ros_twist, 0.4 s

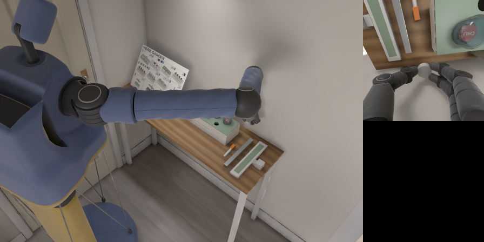R 775 -686 130, 14 -6 -99, 44 90 1, 24, tips 0 -24 176, 15 23 178, -15 23 178. Base. Camera -536 -935 1441, 61 32 -72, 47 -88 0

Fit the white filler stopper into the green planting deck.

twist: {linear: {x: -0.032, y: 0.059, z: 0.228}, angular: {x: 0.00, y: 0.00, z: 0.21}}
gripper: {position: 0.009}
thumb: {thumb_x: 0.000, thumb_y: 0.000, thumb_z: 0.000}
index: {index_x: 0.000, index_y: 0.000, index_z: 0.000}
middle: {middle_x: 0.000, middle_y: 0.000, middle_z: 0.000}
cmd_vel: {linear: {x: 0.000, y: 0.000}, angular: {z: 0.000}}
